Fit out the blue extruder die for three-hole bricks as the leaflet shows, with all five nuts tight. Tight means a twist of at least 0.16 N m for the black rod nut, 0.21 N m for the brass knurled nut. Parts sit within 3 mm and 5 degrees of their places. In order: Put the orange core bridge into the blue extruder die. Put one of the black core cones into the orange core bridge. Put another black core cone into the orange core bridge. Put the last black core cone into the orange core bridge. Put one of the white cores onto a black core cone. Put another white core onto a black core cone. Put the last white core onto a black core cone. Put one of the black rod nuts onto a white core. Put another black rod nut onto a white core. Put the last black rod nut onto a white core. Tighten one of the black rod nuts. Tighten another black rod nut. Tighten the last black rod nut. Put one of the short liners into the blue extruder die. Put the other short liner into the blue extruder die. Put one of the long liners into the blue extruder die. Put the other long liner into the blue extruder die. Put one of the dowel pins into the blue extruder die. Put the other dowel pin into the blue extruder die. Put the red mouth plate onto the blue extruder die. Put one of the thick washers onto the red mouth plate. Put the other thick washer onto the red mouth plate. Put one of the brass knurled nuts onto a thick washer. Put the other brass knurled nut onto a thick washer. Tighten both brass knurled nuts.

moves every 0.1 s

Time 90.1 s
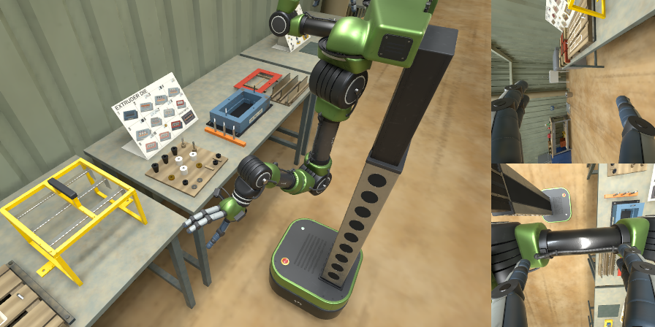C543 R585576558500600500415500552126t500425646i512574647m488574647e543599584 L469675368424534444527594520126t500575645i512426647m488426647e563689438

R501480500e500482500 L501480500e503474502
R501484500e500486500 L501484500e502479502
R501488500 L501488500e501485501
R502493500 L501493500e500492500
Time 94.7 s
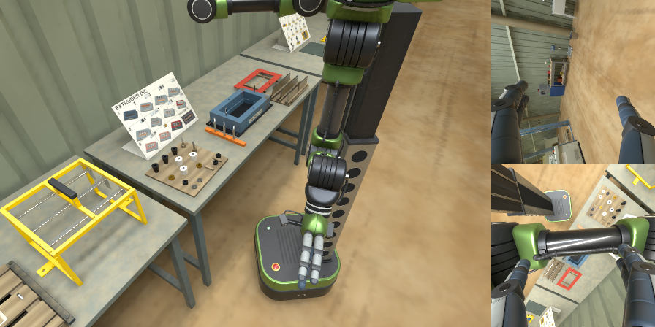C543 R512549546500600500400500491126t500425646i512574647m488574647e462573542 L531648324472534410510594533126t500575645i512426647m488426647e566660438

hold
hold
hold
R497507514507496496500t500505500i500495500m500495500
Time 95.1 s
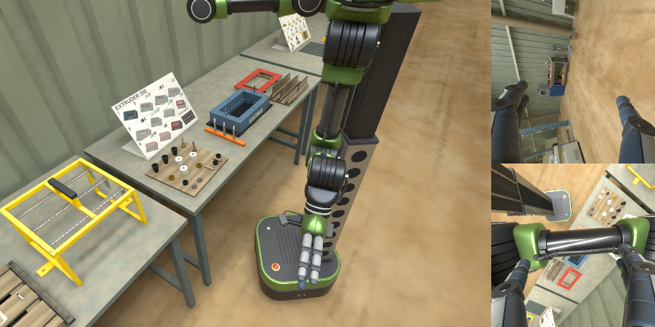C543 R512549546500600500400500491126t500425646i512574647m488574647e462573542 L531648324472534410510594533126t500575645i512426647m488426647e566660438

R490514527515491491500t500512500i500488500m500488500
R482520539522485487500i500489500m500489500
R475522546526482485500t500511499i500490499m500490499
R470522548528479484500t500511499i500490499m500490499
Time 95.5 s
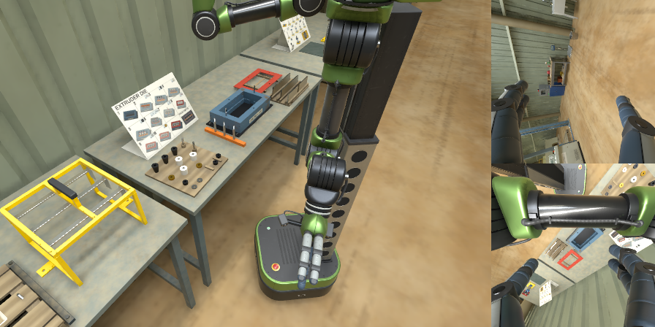C543 R506556559513596525405519477102t500439646i512559647m488559647e465587540 L531648324472534410510594533126t500575645i512426647m488426647e566660438

R466521549529477484500t500511500i500489500m500489500
R462519547529476485500t500512500i500488500m500488500
R457519544528474486500t500513500i500487500m500487500
R452519540528473486500t500512500i500488500m500488500
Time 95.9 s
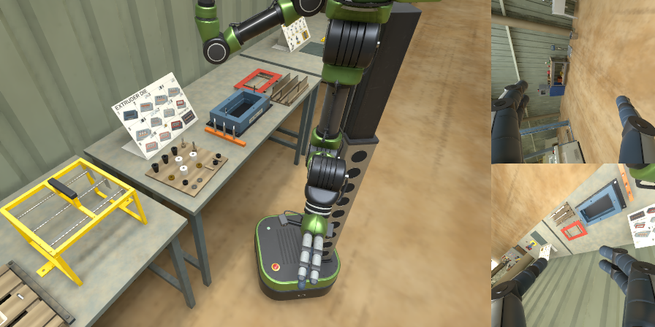C543 R494562575519579558419546463073t500455645i512545646m488545646e473609538 L531648324472534410510594533126t500575645i512426647m488426647e566660438

R447520537527472487500t500512500i500488500m500488500
R442523532526471488500t500512500i500488500m500488500
R438525527526470489500t500504500i500497500m500497500
R436528521525469491500t500512498i500491499m500491499
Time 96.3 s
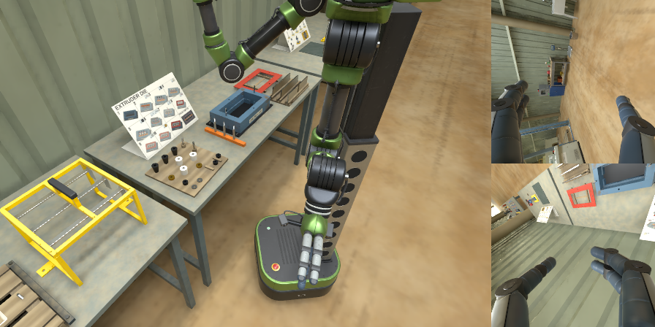C543 R474569587506556583441569458052t500465645i512534647m488534647e487629538 L531648324472534410510594533126t500575645i512426647m488426647e566660438

R436531515525468492500t500501500i500499500m500499500
R437533508525468493500t500511498i500491499m500491499
R439534503525469493500t500499501i500499501m500499501
R440532502526470494500t500507499i500495499m500495499
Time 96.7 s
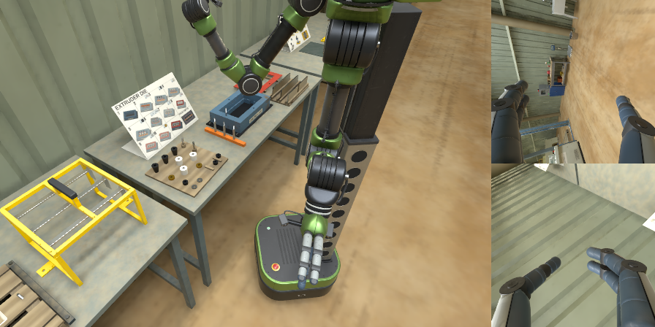C543 R452579590479531593463586464039t500472645i512529646m488529646e505645540 L531648324472534410510594533126t500575645i512426647m488426647e566660438

R441529504527470493500t500496501i500502500m500502500
R441529510527470492500
R441532516526470489500
R444539519524471485500
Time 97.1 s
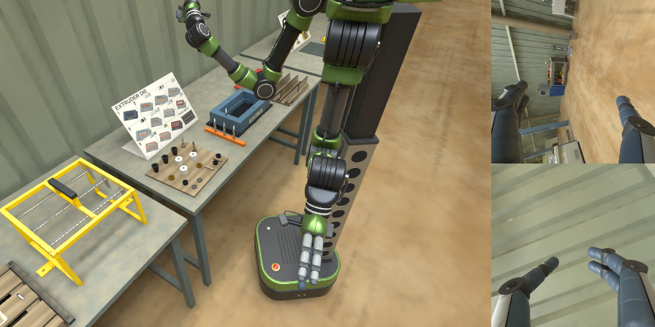C543 R431588594451507587483597483043t500470645i512530646m488530646e522654546 L531648324472534410510594533126t500575645i512426647m488426647e566660438

R450548520521471481500
R461559515518472477500
R475566510517473474500
R495569502516475473500
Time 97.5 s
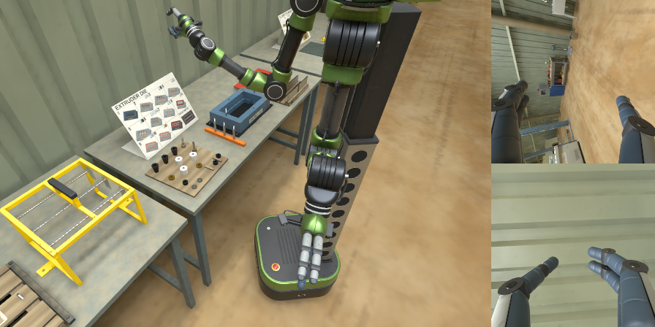C543 R418604599431505572508600500043t500469645i512530646m488530646e535658551 L531648324472534410510594533126t500575645i512426647m488426647e566660438

R513569495515476472500
R530565486514475473500
R539559478513475474500
R541553468512473476500
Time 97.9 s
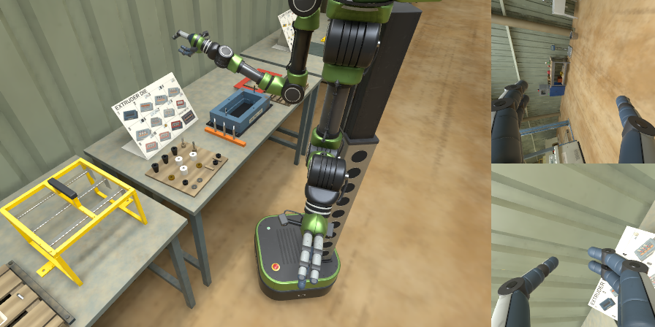C543 R426629593416521549538589525043t500469645i512530646m488530646e556660548 L531648324472534410510594533126t500575645i512426647m488426647e566660438

R536550460511471476500
R527549455511470477500
R520552455510470477500
R517557460510473476500
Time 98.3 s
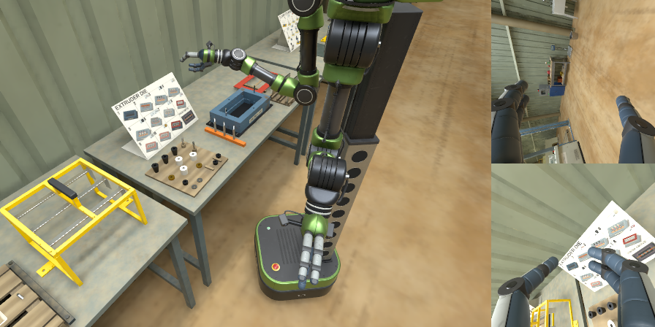C543 R434644579411538527546575547043t500469645i512530646m488530646e570659543 L531648324472534410510594533126t500575645i512426647m488426647e566660437

R518561467510476475500
R522564476509480474500
R526566482509483473500
R530566488508485472500
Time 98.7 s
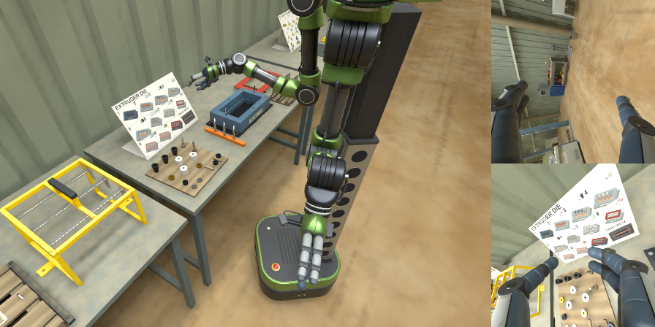C543 R442669568424564510552551568043t500469645i512530646m488530646e572659542 L531648324472534410510594533126t500575645i512426647m488426647e566660437

R533565492508487472500
R536564496507489472500
R539562498506490472500
R542560500506491472500
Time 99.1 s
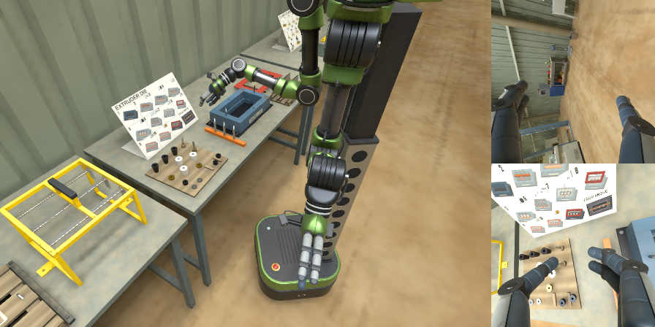C543 R455691566447584507555528579043t500469645i512530646m488530646e572658541 L531648324472534410510594533126t500575645i512426647m488426647e566660437

R544557501506492472500
R544551503505493473500
R541544503504495476500
R535534503503496480500
